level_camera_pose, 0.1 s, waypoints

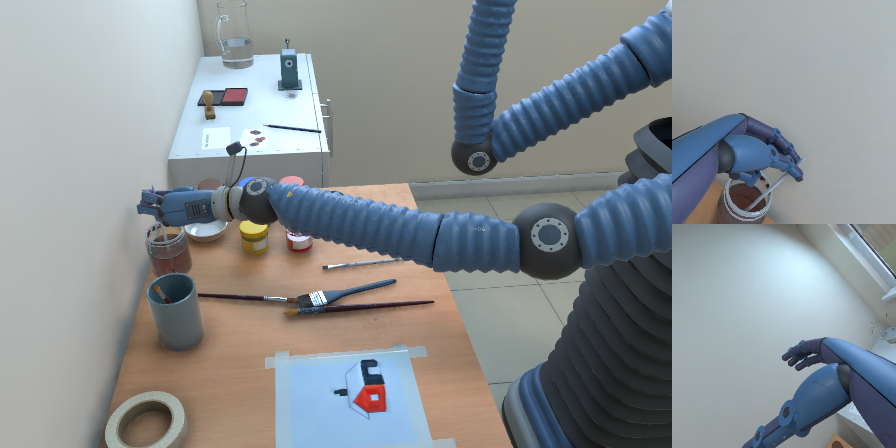R 110 87 1084, -78 -4 -62, -61 -11 78, 116, tips 15 -27 139, 23 111 142, 6 111 142, -11 111 137. L -354 562 861, -71 30 64, 69 14 71, 1, tips 15 -31 144, 24 -48 142, 6 -48 142, -9 -35 59. Camera 719, 0 59 81, 100 0 0
R527522521422496438439489578116t500500500i500500500m500500500r500500500 L412640465429530564569514571001t500500500i500500500m500500500r500500500

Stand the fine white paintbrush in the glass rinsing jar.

R527522521421496438439489578116 L412640465429530564569514571000t500496500i499502499m500502499
